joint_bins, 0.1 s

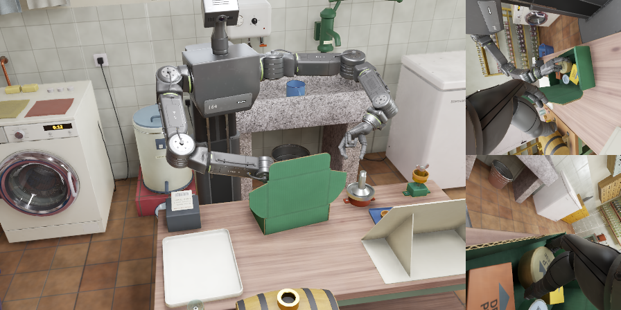R joints 63 12 -95 82 88 -43 -59, 425 123 47, 21 11 -97, -46 89 1, 69, tips 13 -1 105, 20 81 106, 5 79 105, -9 36 47, -18 35 43. L joints 95 72 -105 87 145 -63 -146, 530 312 254, 63 -36 -69, 58 81 10, 35, tips 13 -15 104, 20 -63 105, 5 -63 105, -8 -34 56, -17 -33 50. Torso joints 783. Base. Camera 1541 -433 1004, -81 26 -52, 32 95 -4

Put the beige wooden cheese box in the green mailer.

127 127 128 126 128 128 126 169 128 128 128 128 128 128 128 128 128 128 128 128 128 128 128 128 128 128 128 128 128 128 112 128 128 128 128 128 128 128 128 128 128 128 128 128 128 128 128 128 128 128
